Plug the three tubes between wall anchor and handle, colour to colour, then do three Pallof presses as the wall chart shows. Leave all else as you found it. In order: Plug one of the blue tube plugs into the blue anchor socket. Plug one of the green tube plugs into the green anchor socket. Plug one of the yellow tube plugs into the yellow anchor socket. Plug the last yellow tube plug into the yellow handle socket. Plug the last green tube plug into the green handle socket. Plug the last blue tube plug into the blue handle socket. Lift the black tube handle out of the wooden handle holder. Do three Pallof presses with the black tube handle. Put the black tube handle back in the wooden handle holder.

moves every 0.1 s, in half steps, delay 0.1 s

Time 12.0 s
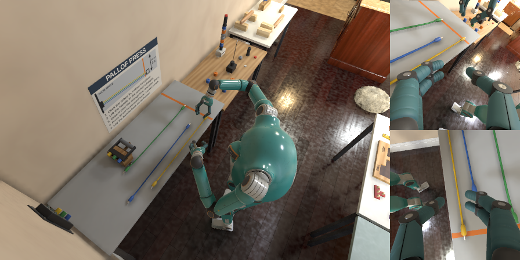C554 R522806498470587460420500560036t500473646i512526646m488526646e609775542 L518809439507552585595470510039t500529645i512472646m488472646e542825338

B522540536
B522541536
B521541537
B521541537
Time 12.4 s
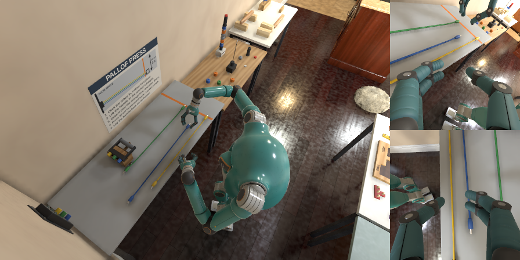C554 R499807475474587457414500551036t500473646i512526646m488526646e581775527 L501810416498552585593470520039t500529645i512472646m488472646e536825317

B521541537
B521540536
B521540535
B521539534
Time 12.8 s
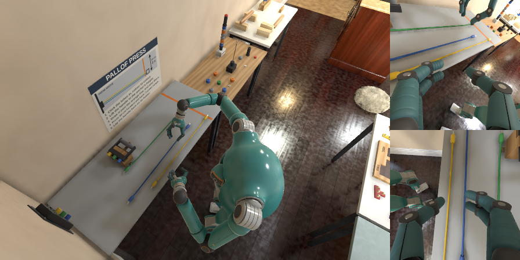C554 R478806447479587455409500541036t500473646i512526646m488526646e553775509 L487809389489552584590470531039t500529645i512472646m488472646e533825295

B520538534
B520537534
B519536533
B519535531
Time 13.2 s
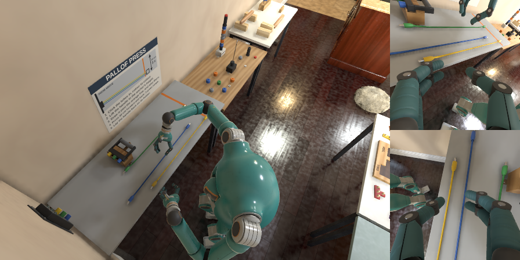C554 R461806420484587453405500532036t500473646i512526646m488526646e530775489 L476809363480552583587470540039t500529645i512472646m488472646e531825275

B518533529
B517532528
B516530527
B515528526
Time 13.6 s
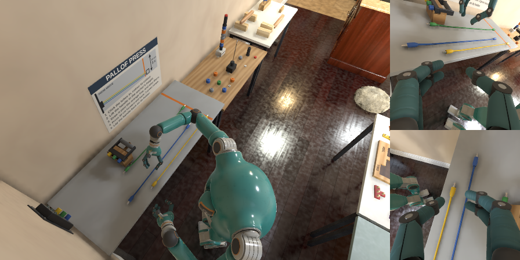C554 R449806395488587452403500523036t500473646i512526646m488526646e511775470 L469810339473552581583470548039t500529645i512472646m488472646e532825256

B514526524
B513524521
B512522519
B510519518
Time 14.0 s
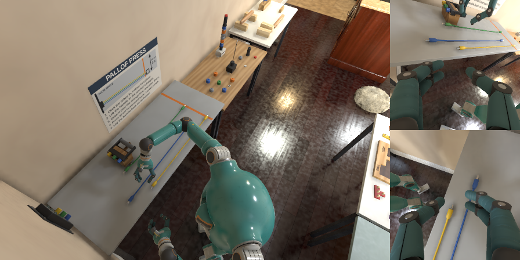C554 R441806374492587451401500516036t500473646i512526646m488526646e497775454 L465809320467552578579470554039t500529645i512472646m488472646e534825242

B509517516
B508515513
B507512511
B505509508
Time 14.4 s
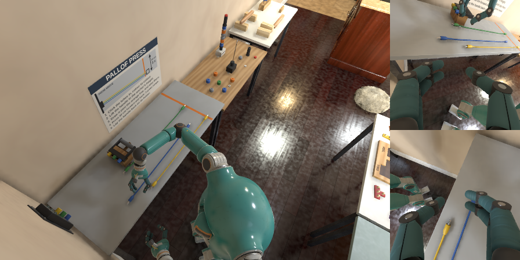C554 R437806360494587451401500511036t500473646i512526646m488526646e489775442 L463809307463552577576470557039t500529645i512472646m488472646e535825233

B504507506
B503504504
hold
hold
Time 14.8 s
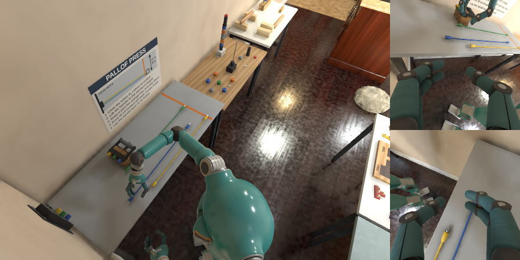C554 R435806354495587450400500509036t500473646i512526646m488526646e485775437 L462809302461552576575470559039t500529645i512472646m488472646e536825229

hold
hold
hold
hold
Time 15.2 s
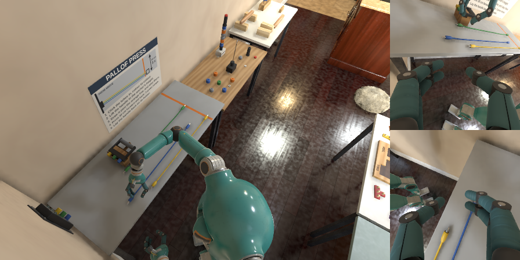C554 R435806354495587450400500509036t500473646i512526646m488526646e485775437 L462809302461552576575470559039t500529645i512472646m488472646e536825229

hold
hold
R487522513504512501500
R472548526507524504500
R464562536507532504500
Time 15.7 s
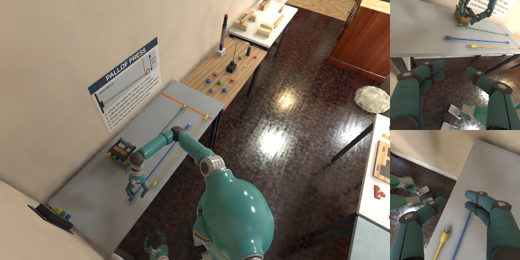C554 R434808355493587452401499512036t500473646i512526646m488526646e486775438 L462809302461552576575470559039t500529645i512472646m488472646e536825229

R462564538509536505500
R462562536509534505500
R466558531507530504500
R472548526507526504500
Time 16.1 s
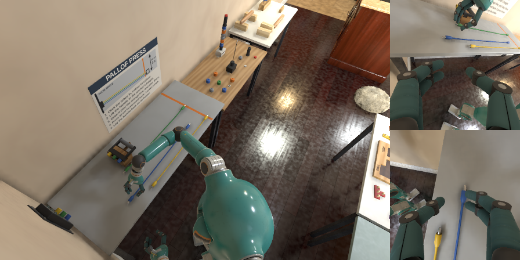C554 R425822363479589460407494536036t500473646i512526646m488526646e489778439 L462809302461552576575470559039t500529645i512472646m488472646e536825229

R480536523505520504500
R487520513503512503500
hold
hold
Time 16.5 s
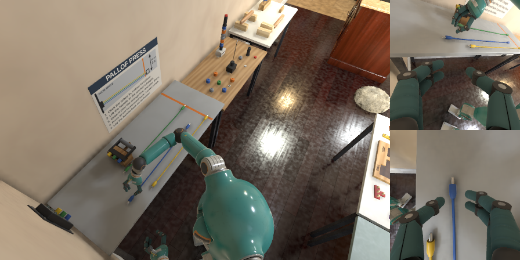C554 R420830368472590467413491549036t500473646i512526646m488526646e491781439 L462809302461552576575470559039t500529645i512472646m488472646e536825229

hold
R496522488
R489544477500502500500
R489550475
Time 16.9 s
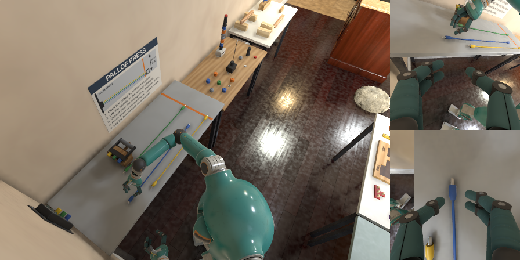C554 R420833366472590467413490549036t500473646i512526646m488526646e490782438 L462809302461552576575470559039t500529645i512472646m488472646e536825229

R492544480500502500500
R496538488
R498534495500502500500
R498528499
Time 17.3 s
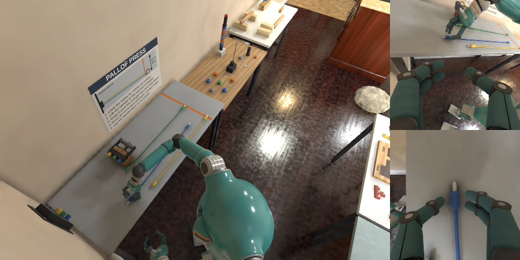C554 R418842362471590468414491550036t500473646i512526646m488526646e488789433 L462809302461552576575470559039t500529645i512472646m488472646e536825229

R500522500
R502512501
R502506501
hold
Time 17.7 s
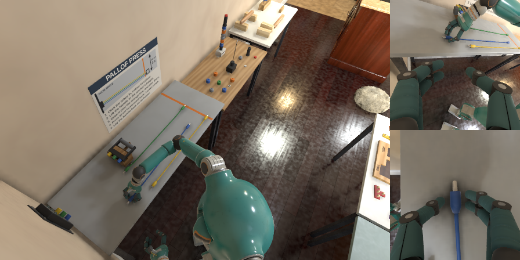C554 R418845362471590468414491551035t500473646i512526646m488526646e489791433 L462809302461552576575470559039t500529645i512472646m488472646e536825229

Rt500499500
R499506502t500504500i500496500m500496500
R499508502t500512500i500489500m500489500
R499510504i500489500m500489500
R497510503t500511500i500489500m500489500
Rt500512495i500490497m500489497
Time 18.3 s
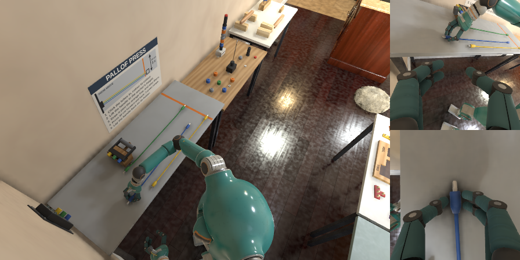C554 R418846362470590468414490551020t500482646i512518647m488520646e489791432 L462809302461552576575470559039t500529645i512472646m488472646e536825229

R504510499t500522488i500482492m500481493
R504508499t500531480i500476487m500473487
R504492499t500529482
R503472497t500529483i500475488m500472488
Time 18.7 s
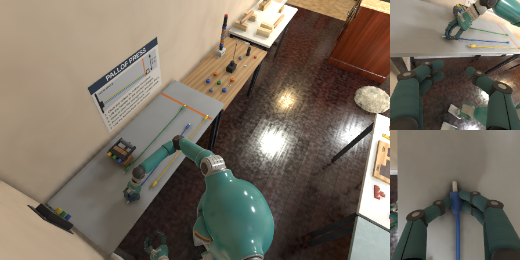C554 R417846363470590468415489551013t500486644i512515646m488518646e489791432 L462810302461552576575470559039t500529645i512472646m488472646e536825229

R492448491501500503500t500526485i500476489m500474488
R480436485502500505500t500521489i500481491m500478491
R459434477508500513500t500520490i500482492m500479492
R443436474511498523500
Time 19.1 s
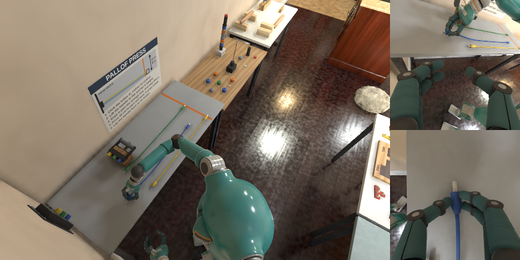C554 R416837361469590469415488551013t500486644i512515646m488517646e486788432 L462809302461552576575470559039t500529645i512472646m488472646e536825229

R433440473514498528500
R431446474515498531500
R429446473514498532500
R428448475516498533500
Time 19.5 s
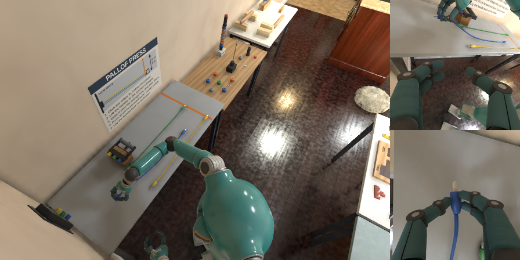C554 R401823355452585477418467547013t500486644i512515646m488517646e477785425 L462809302461552576575470559039t500529645i512472646m488472646e536825229

R428448475516498533500
R431448474514498532500t500522489i500481492m500478491
R430448476514500532500t500521490i500482492m500480491
R428450475515500531500e468484459
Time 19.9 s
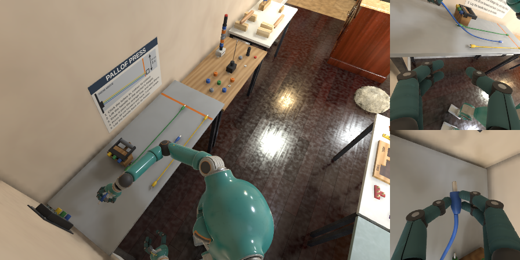C554 R385812350433573485429443541013t500486644i512515646m488517646e470783416 L462809302461552576575470559039t500529645i512472646m488472646e536825229

R434456471514498528500t500522489i500481492m500478491
R443464470511498523500t500525486i500479490m500476489
R457478466507500515500t500528484i500476489m500474488
R466490463504500508500t500523488i500480491m500478490
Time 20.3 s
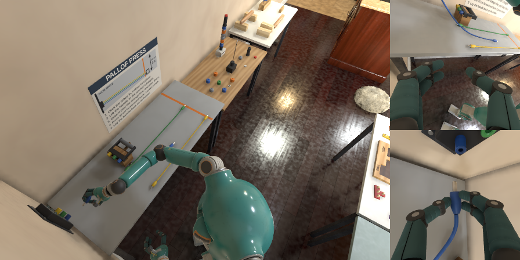C554 R371802344420559491442426534013t500486644i512515646m488517646e463781407 L462809302461552576575470559039t500529645i512472646m488472646e536825229

R476498466t500520490i500483493m500480492
R484498473
R493500485
hold
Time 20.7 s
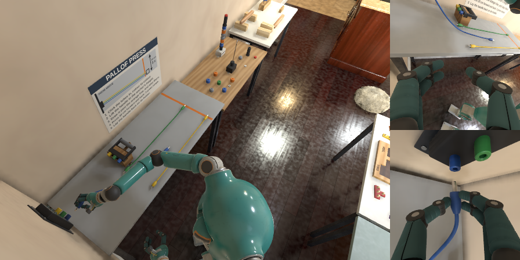C554 R365800337418556492444424533013t500486644i512515646m488517646e460781398 L462809302461552576575470559039t500529645i512472646m488472646e536825229

R500502500
hold
R500500500
hold
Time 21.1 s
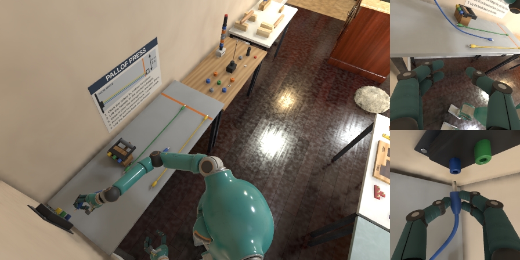C554 R364800336418556492444424533013t500486644i512515646m488517646e459781398 L462809302461552576575470559039t500529645i512472646m488472646e536825229

hold
hold
hold
hold
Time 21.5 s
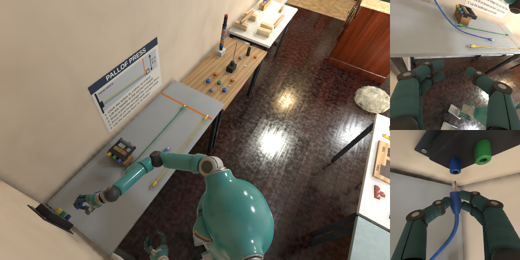C554 R365800336418556492444424533013t500486644i512515646m488517646e459781398 L462809302461552576575470559039t500529645i512472646m488472646e536825229

hold
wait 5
R499500497
R494500494500502500500
R492502493500504500500
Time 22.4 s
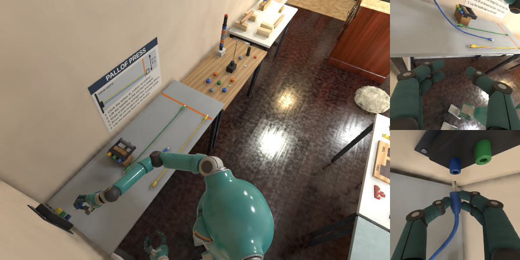C554 R364800336418556492444424533013t500486644i512515646m488517646e459781397 L462809302461552576575470559039t500529645i512472646m488472646e536825229

R492502491500504500500
R492500491500504500500
R491500490502504501500m500479491
R492502493502504501500
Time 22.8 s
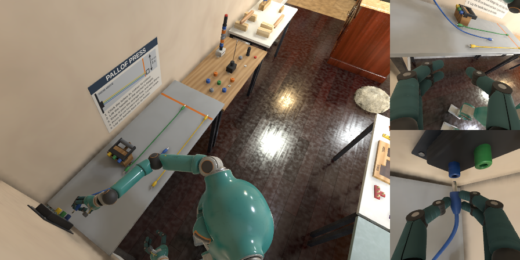C554 R362800334418556495446424535013t500486644i512515646m488517646e458781394 L462809302461552576575470559039t500529645i512472646m488472646e536825229

R492502491
R492498491
R494498492
R495500490
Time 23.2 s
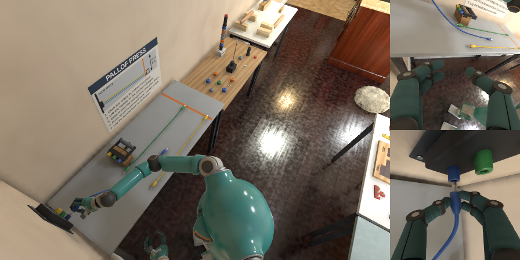C554 R361801332417556496446423535013t500485644i512515646m488517646e457780390 L462809302461552576575470559039t500529645i512472646m488472646e536825229

R495502490
R495500490
R495500490
R493500489
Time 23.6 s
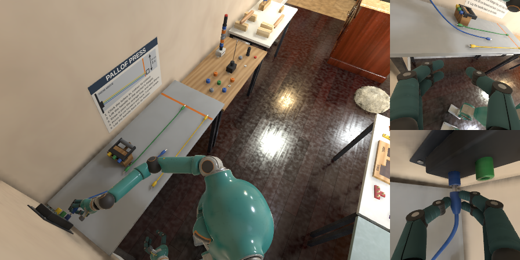C554 R360801330417556496446423535013t500486644i512515646m488517646e457780388 L462809302461552576575470559039t500529645i512472646m488472646e536825229

R493500489
R495500490
R495500490
R495500490t500521490i500481492m500478490
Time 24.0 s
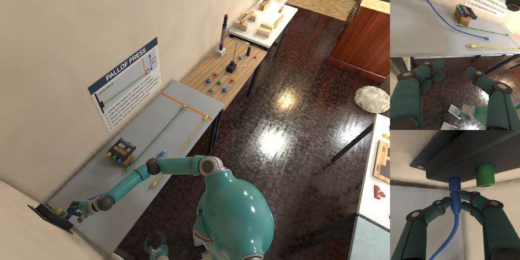C554 R358801328417556496446423535013t500485644i512515646m488517646e456779385 L462809302461552576575470559039t500529645i512472646m488472646e536825229

R492500487t500525487i500479490m500475488
R491500484t500527485i500476489m500473487
R490500480t500529484i500476488m500472486
R487500476
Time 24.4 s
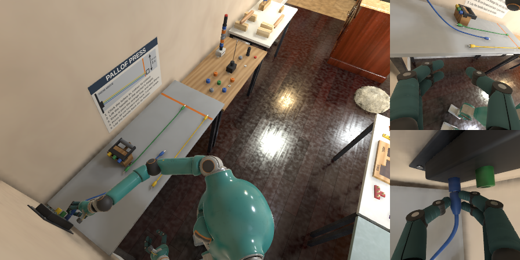C554 R358801328418556497446423535013t500486644i512514646m488516646e456779384 L463809302461552576575470559039t500529645i512472646m488472646e536825229

R484502473t500530482m500474488
R483502471
R497502497500498500500
hold
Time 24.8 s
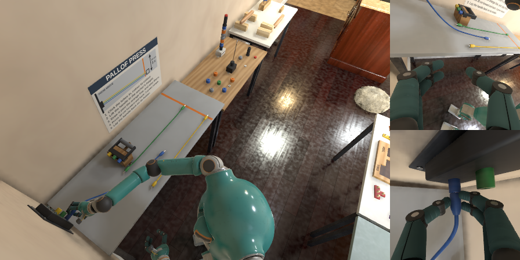C554 R358801328418557498446423535012t500486644i512514645m488516646e456779382 L463809303461552576575470559039t500529645i512472646m488472646e536825229

R496502494
R496502492497498501500
hold
hold
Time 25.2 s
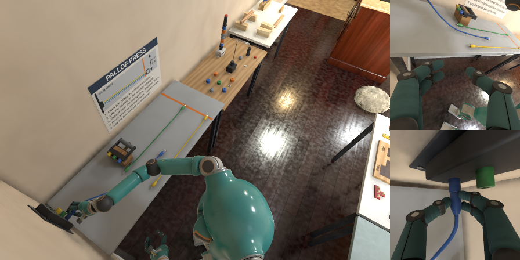C554 R358801328417556497446423535012t500486644i512514645m488516646e456779384 L462809302461552576575470559039t500529645i512472646m488472646e536825229

R502500501
R506500506500496500500
R506500506
hold
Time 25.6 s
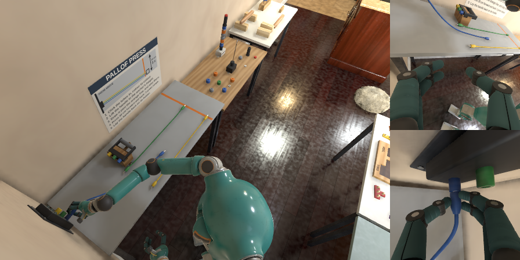C554 R358801328417556496446423534012t500486644i512514646m488516646e456780385 L462810302461552576575470559039t500529645i512472646m488472646e536825229

R504500506
hold
R502498501500500500500
hold
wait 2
